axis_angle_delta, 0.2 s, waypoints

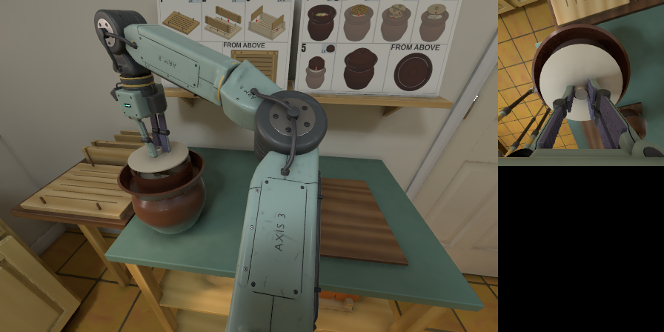R 746 96 253, 0 0 -100, 80 -59 0, 23. Base. Camera 242 -21 516, 80 -19 -57, -24 -97 0

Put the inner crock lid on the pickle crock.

position: 0.0 0.0 -0.3; gripper: 0.0
base: 0.0 0.0 0.0
